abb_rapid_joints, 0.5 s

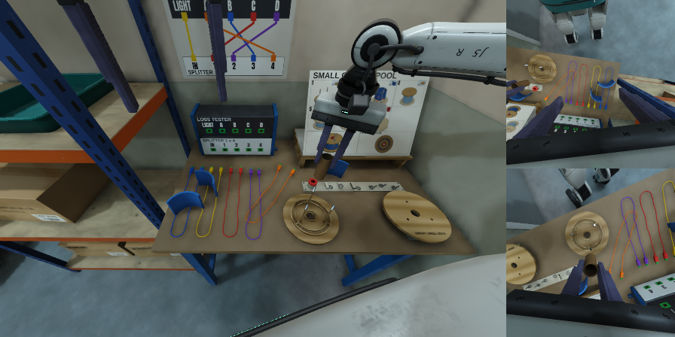R joints 128 61 -120 111 -72 88 -88, 415 -305 204, 0 0 -100, 73 69 0, 30. L joints 141 4 -114 65 -37 98 -127, 440 18 405, 0 0 -100, 0 100 0, 128. Torso joints 369. Base. Camera 147 -22 519, 67 -19 -72, -28 -96 0
T_ROB_R: MoveAbsJ [127.8,60.5,-119.8,110.5,-72.4,87.7,-88.4], vmax, fine, tool0;
T_ROB_R: g_MoveTo 29.9;
T_ROB_L: MoveAbsJ [140.5,4.4,-114.4,65.2,-37.4,97.7,-126.9], vmax, fine, tool0;
T_ROB_L: g_MoveTo 128.0;
Set_torso [368.9];
Set_base [0.0,0.0,0.0];

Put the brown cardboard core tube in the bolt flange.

T_ROB_R: MoveAbsJ [122.0,64.9,-123.6,125.4,-81.0,79.1,-69.5], vmax, fine, tool0;
T_ROB_R: g_MoveTo 0.1;
T_ROB_L: MoveAbsJ [140.6,4.4,-114.4,65.3,-37.4,97.6,-126.8], vmax, fine, tool0;
Set_base [-0.1,0.0,0.0];
